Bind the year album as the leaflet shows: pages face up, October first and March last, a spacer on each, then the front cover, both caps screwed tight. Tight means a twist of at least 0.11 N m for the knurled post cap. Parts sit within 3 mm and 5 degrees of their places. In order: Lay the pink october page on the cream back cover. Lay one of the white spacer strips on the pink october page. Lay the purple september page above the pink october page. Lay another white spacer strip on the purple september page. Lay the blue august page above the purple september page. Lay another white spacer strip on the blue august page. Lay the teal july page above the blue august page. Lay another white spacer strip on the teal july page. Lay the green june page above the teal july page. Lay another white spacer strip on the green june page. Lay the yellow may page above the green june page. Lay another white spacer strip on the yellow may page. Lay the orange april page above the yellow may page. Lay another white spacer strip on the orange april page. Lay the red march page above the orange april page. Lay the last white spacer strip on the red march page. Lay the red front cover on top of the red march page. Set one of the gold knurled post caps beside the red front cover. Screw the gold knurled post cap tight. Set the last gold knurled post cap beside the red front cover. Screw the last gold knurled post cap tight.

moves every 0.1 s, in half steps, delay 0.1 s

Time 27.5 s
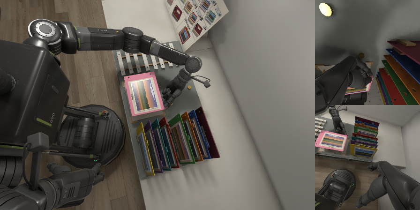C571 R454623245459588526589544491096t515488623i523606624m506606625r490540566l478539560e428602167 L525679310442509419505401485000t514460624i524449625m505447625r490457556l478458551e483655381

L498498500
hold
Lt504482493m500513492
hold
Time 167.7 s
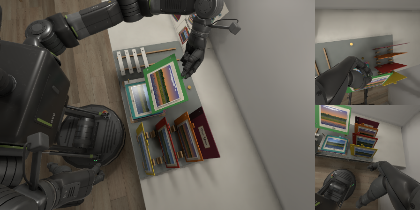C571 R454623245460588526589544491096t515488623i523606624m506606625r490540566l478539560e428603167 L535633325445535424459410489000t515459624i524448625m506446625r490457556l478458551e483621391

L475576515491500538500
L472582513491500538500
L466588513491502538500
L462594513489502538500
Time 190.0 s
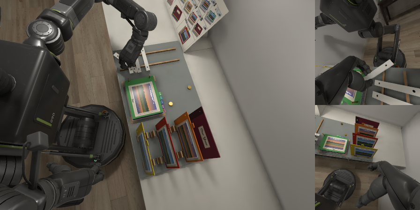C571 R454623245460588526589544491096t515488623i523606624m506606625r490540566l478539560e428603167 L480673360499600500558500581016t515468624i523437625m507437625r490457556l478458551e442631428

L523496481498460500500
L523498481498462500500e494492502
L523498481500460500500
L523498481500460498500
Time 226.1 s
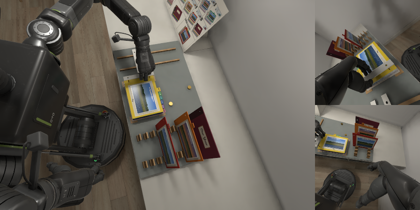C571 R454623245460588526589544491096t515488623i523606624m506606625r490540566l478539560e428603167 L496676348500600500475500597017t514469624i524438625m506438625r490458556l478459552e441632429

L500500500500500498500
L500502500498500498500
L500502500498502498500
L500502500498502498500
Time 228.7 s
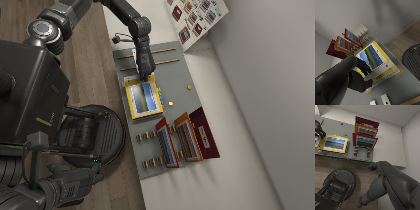C571 R454623245460588526589544491096t515488623i523606624m506606625r490540566l478539560e428603167 L496677348500600500474500597016t514469624i524438625m506438625r489457556l478459552e441632429

hold
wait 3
L500500498
L498502498
L498504500
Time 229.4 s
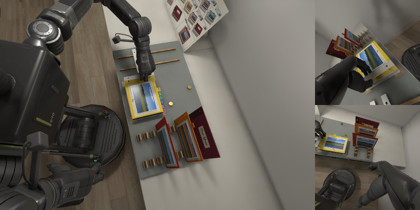C571 R454623245460588526589544491096t515488623i523606624m506606625r490540566l478539560e428603167 L496677347500600500474500596016t514469624i524438625m506438625r489457556l478459552e441632429

L498504500
L500504500t502493498m500503499
L500506500
hold
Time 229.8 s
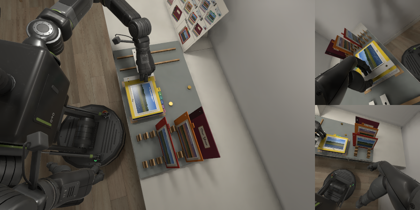C571 R454623245460588526589544491096t515488623i523606624m506606625r490540566l478539560e428603167 L496679348500600500474500596016t515469624i524438625m507438625r489457556l478459552e441632429

L500502500
hold
hold
L498500498
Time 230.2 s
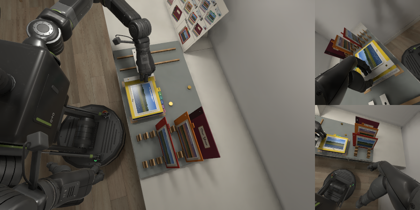C571 R454623245460588526589544491096t515488623i523606624m506606625r490540566l478539560e428603167 L496679348500600500474500596016t515469624i524438625m507438625r489457556l478459552e441632429

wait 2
L500498500
L500500500
L500504500
L500508500
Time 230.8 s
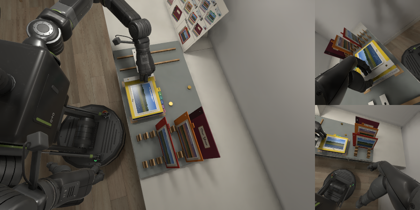C571 R454623245460588526589544491096t515488623i523606624m506606625r490540566l478539560e428603167 L496680348500600500474500596017t515469624i524438625m507438625r489457556l478459552e441632429

L500512500
L500512500500502498500
L500510500
hold
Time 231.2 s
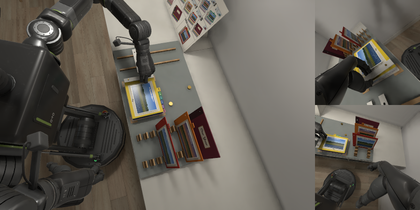C571 R454623245460588526589544491096t515488623i523606624m506606625r490540566l478539560e428603167 L496682348500600500475500597017t515469624i524438625m507438625r489457556l478459552e441633429

hold
L498500500t500493498i499503499
hold
hold
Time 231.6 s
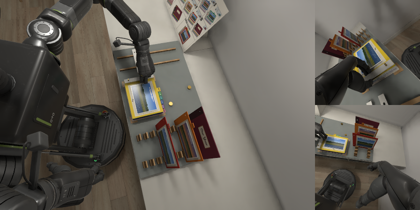C571 R454623245460588526589544491096t515488623i523606624m506606625r490540566l478539560e428603167 L496683348500600500475500597017t515469624i523438625m507438625r489457556l478459552e441633429

Lt500495499i500502499m500503499
L500500500t500498500i500501500m500501500
Lt500501500i500499500m500499500
L500498500t500501500
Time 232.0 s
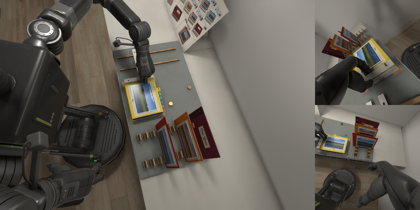C571 R454623245460588526589544491096t515488623i523606624m506606625r490540566l478539560e428603167 L496683348500600500475500597018t515470624i524437625m507437625r489457556l478459552e441633429

L500488498498500500500t500502500i500498500m500498500
L502476496498498500500t500502500i500497500m500498500
L510462490498492502500i500498500m500498500
L517454481496486502500m500498500r500501502l500500502
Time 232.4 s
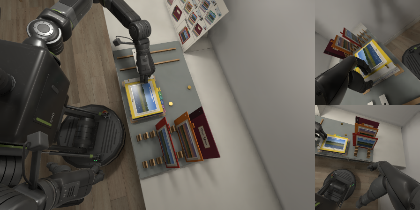C571 R454623245460588526589544491096t515488623i523606624m506606625r490540566l478539560e428603167 L497679347500600498472501596023t514472624i524434625m507435625r489457556l478459552e441632428

L527450471492480504500t501501500i500499500r500502506l500500503
L535450463490472504500r500500505l501502505
L538454459488466506500r500500503l501501503
L540458454488464504500r500500502
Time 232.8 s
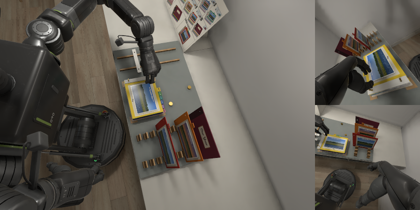C571 R454623245460588526589544491096t515488623i523606624m506606625r490540566l478539560e428603167 L504669340497600492455506589025t515473624i524433625m507433625r490459562l478460556e448632426

L542460452488464504500r500500502l500500502e541490478
L544462452488464506500r500500502
L544460454486464507500r500500502
L542462454486464507500l501500501
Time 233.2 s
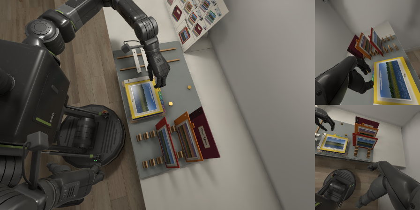C571 R454623245460588526589544491096t515488623i523606624m506606625r490540566l478539560e428602167 L512662330496598482434510574025t515473624i524433625m507433625r490459564l478460558e456630421

L542460452488462504500r500501501
L540462452488462504500r500501501l501501501
L540462452488462504500
L542460454486462507500
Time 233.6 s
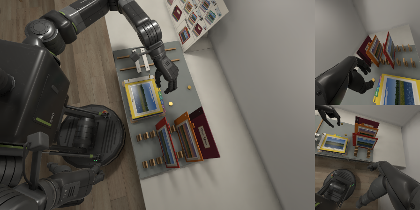C571 R454623245459588526589544491096t515488623i523606624m506606625r490540566l478539560e428602167 L522654320498596473416513553025t515473624i524433625m507433625r490460566l479461559e466629414

L540460454488464506500
L540462454488464506500
L540462452488464504500e544478450
L540466452486462505500
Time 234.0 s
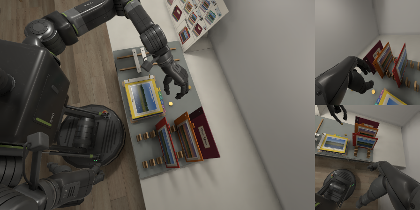C571 R454623245459588526589544491096t515488623i523606624m506606625r490540566l478539560e428603167 L530646310501594465405512529025t515473624i524433625m507433625r490460566l479461559e475626404

L540470450486462505500
L540478448488464506500
L542486446488464506500
L542494444488462506500
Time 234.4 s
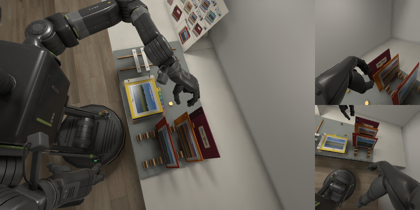C571 R454623245460588526589544491096t515488623i523606624m506606625r490540566l478539560e428603167 L539642299507590458400509503025t515473624i524433625m507433625r490460566l479461559e483623391

L540500442488464504500
L536506441488468504500
L528514447490474502500e523498433
L520520453494482502500
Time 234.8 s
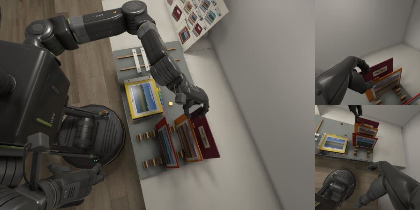C571 R454623245459588526589544491096t515488623i523606624m506606625r490540566l478539560e428603167 L547643287513587453402504479025t515473624i524433625m507433625r490460566l479461559e490623377

L513518463496490500500
L505518476498494500500
L502510490
hold
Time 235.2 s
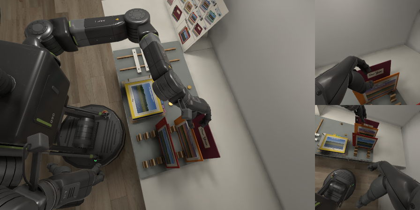C571 R454623245459588526589544491096t515488623i523606624m506606625r490540566l478539560e428603167 L550647281516587453403503474025t515473624i524433625m507433625r490460566l479461559e491624370

hold
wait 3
L496498506
hold
L498496504
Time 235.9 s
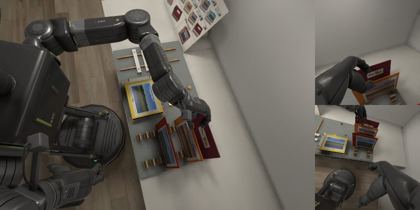C571 R454623245459588526589544491096t515488623i523606624m506606625r490540566l478539560e428603167 L549647281516587453403503474025t515473624i524433625m507433625r490460566l479461559e491624371

hold
hold
hold
L496502502t500495500i500504500m500505500
L496506502
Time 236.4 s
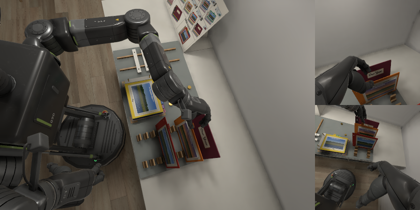C571 R454623245459588526589544491096t515488623i523606624m506606625r490540566l478539560e428603167 L549647281516587453403503474025t515473624i524433625m507434625r490460566l479461559e491624371

L496514502t500495500i500504500m500505500
L496516502t500499500i500499500m500501500
L494520502t500495499i500502500m499502499r500500499l500500499
L494518502t500499500i500501500m499500500r500500501l500500501
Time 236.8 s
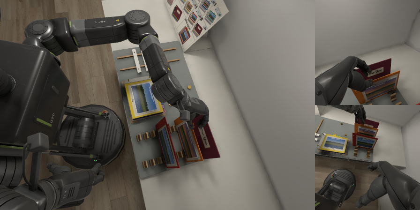C571 R454623245459588526589544491096t515488623i523606624m506606625r490540566l478539560e428603167 L549650281516587453403503474015t515468624i524437625m507439625r490460566l479461559e491626371

L494514502500500502500t500498500i500501500m500501500r500500501l500499500
L494510504498500504500t500495498i500502499m500503499r500500498l500499498
L494506504498500506500t500501500i500501500m501500500r501500500l501500500
L494502504498500508500m500499501r500500501l500501501
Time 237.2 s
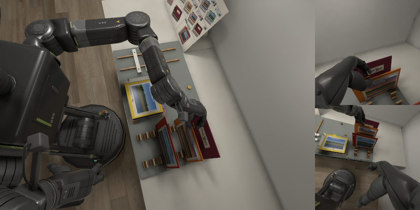C571 R454623245459588526589544491096t515488623i523606624m506606625r490540566l478539560e428603167 L548654281514587452403501474008t516463623i524439625m506441624r490460565l478460558e491628372

L494498504498500508500i500500501r500500501
L492498504496500508500
L494500506496500508500
L494500506496500510500
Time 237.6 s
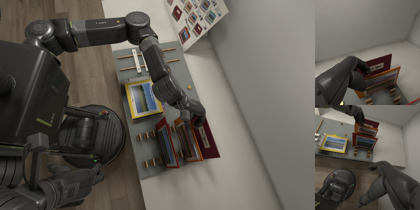C571 R454623245459588526589544491096t515488623i523606624m506606625r490540566l478539560e428603167 L547654282509586451404495474013t515467624i524439626m506439626r490460566l478461560e491628372

L494500506498500510500
L494500506498500508500
L494500504498500506500
L496500504498500504500
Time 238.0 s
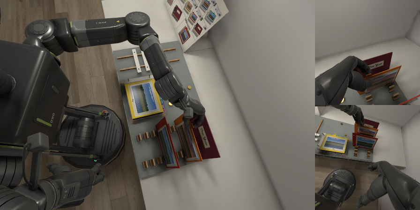C571 R454623245459588526589544491096t515488623i523606624m506606625r490540566l478539560e428603167 L546654282504586449404489474013t515467624i524439626m506439626r490460566l478461560e491628372

hold
hold
hold
Lt500496500i500506500m500506500
L500498502
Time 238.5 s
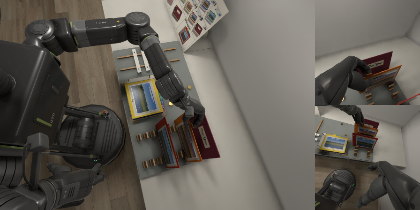C571 R454623245459588526589544491096t515488623i523606624m506606625r490540566l478539560e428603167 L546655282502586449404487474012t515467624i524439626m506439626r490460566l478461560e491629372

L502498504t500496500i500506499m500506499
Lt500496500i500506499m500501499e500492500
L500498504i500505500
L500496502t499496500i500499500
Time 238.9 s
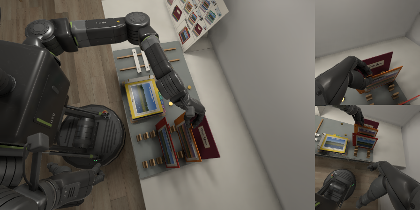C571 R454623245459588526589544491096t515488623i523606624m506606625r490540566l478539560e428602167 L546655283502586449404487474001t516461624i524446626m506445625r490460566l478461560e491628373

Lt500498499i499502499m500501500
Lt501491496i498506497m500505498r500500498l501499498
Lt502486494i498510496m500507496r500500497
Lt502483493i498510496m499507496r500500497l501499497
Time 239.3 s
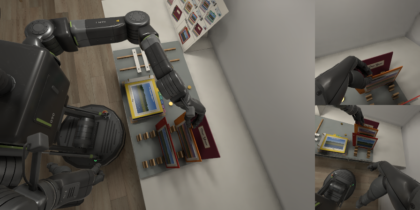C571 R454623245459588526589544491096t515488623i523606624m506606625r490540566l478539560e428603167 L547655283502586449404487474000t515459623i524447625m507446624r490460564l479460558e491628372

L500488504t502484494r500500497
L500476504r500500497l500500498
L502458506r500500497l500500498
L502446510m500506498r500500497l500500498
